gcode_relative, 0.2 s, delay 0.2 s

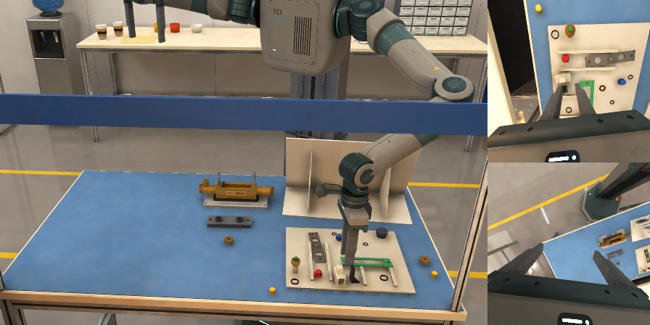R 384 -435 519, 0 0 -100, 0 100 0, 128. L 593 440 79, 0 0 -100, -81 -59 0, 32. Base. Camera 1619 788 889, -74 -49 -45, -55 83 0

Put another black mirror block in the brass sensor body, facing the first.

T2 G91 G1 X1.7 Y2.3 Z0.0 A0.3 B0.2 C0.5 S32.1
